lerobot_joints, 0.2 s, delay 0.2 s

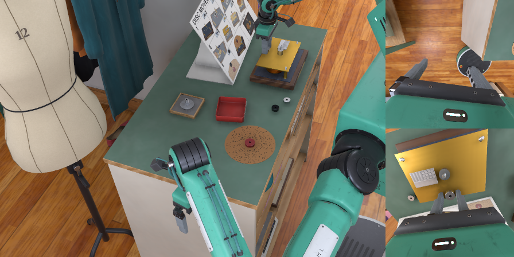R joints 111 51 -117 100 -79 78 35, 593 -309 88, -1 0 -100, -17 99 0, 31. L joints -51 84 79 125 104 -115 33, 348 488 224, 0 0 -100, 0 -100 0, 110. Torso joints 607. Base. Camera -75 965 1209, 44 -52 -73, -82 -57 -9
{"right_j1.pos": 110.8, "right_j2.pos": 51.4, "right_j3.pos": -116.8, "right_j4.pos": 100.3, "right_j5.pos": -78.7, "right_j6.pos": 77.9, "right_j7.pos": 35.1, "right_grip.pos": 28, "left_j1.pos": -50.6, "left_j2.pos": 83.9, "left_j3.pos": 79.4, "left_j4.pos": 125.1, "left_j5.pos": 104.1, "left_j6.pos": -115.4, "left_j7.pos": 32.6, "left_grip.pos": 100, "t1.pos": 607.4, "forward.pos": 0.0, "left.pos": 0.0, "turn_left.pos": 0.0}

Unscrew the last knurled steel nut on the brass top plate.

{"right_j1.pos": 112.9, "right_j2.pos": 50.6, "right_j3.pos": -119.9, "right_j4.pos": 100.4, "right_j5.pos": -77.7, "right_j6.pos": 76.3, "right_j7.pos": 86.1, "right_grip.pos": 28, "left_j1.pos": -50.6, "left_j2.pos": 83.9, "left_j3.pos": 79.4, "left_j4.pos": 125.1, "left_j5.pos": 104.1, "left_j6.pos": -115.4, "left_j7.pos": 32.5, "left_grip.pos": 100, "t1.pos": 607.7, "forward.pos": 0.1, "left.pos": 0.1, "turn_left.pos": 0.0}
